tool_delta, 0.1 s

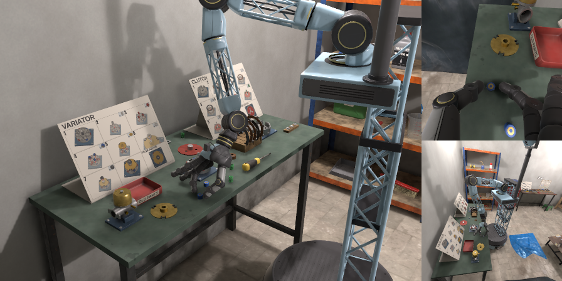R -33 801 1321, -44 74 -51, -76 0 65, 31, tips 0 -28 176, 30 121 160, 0 26 178, -30 124 157. Camera 832, 0 42 91, 100 0 0

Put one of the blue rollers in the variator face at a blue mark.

R496500505500500500500t500500500i500504496m500500500r500500501
